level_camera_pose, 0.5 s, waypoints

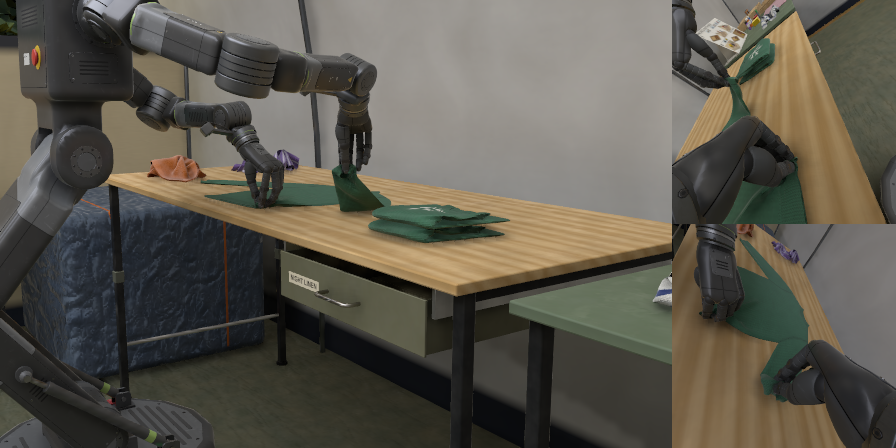R 21 172 1665, -1 100 0, 1 0 100, 0, tips 16 40 126, 22 52 126, 7 52 126, -12 47 122, -27 49 110. L -174 265 1759, 0 100 -1, -79 0 61, 0, tips 14 -36 125, 21 -50 126, 3 -50 126, -12 -47 122, -27 -49 109. Base. Camera 1062, 0 18 98, 100 0 0
R505543666499600500501500600000t500500500i500500500m500500500r500500500l500500500 L457566690500600499421500561000t500500500i500500500m500500500r500500500l500500500 B500500500

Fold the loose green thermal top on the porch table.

R500534675499600500496500600000t506547471i496472485m498487492 L456565690503600497422504563000t507456474i498524487m502513493l500499500
